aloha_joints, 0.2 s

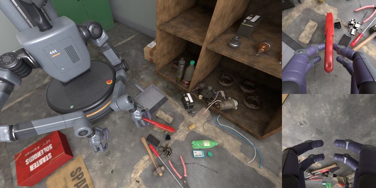R joints 68 58 -105 123 55 -61 -63, 505 -134 119, 11 13 -99, -75 67 0, 26, tips 22 -23 156, 22 23 156, -22 23 156, -22 -23 156. L joints 9 18 -38 106 -6 -95 163, 603 177 138, 36 27 -89, 58 -82 -1, 15, tips 23 17 175, 22 -17 175, -22 -35 175, -22 34 175. Torso joints 15. Camera 932 -77 1019, -49 36 -80, 67 73 -9
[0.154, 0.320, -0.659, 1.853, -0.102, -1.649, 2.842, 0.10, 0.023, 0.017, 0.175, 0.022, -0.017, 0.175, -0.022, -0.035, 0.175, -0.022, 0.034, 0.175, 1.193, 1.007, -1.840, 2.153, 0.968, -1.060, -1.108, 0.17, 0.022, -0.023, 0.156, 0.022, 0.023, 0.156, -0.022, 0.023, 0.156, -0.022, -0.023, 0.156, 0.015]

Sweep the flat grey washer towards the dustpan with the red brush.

[0.139, 0.310, -0.581, 1.854, -0.106, -1.636, 2.773, 0.00, 0.022, -0.014, 0.159, 0.022, 0.028, 0.145, -0.022, -0.036, 0.175, -0.022, 0.035, 0.175, 1.193, 1.007, -1.840, 2.153, 0.968, -1.059, -1.108, 0.18, 0.022, -0.023, 0.156, 0.022, 0.022, 0.156, -0.022, 0.023, 0.156, -0.022, -0.022, 0.156, 0.015]
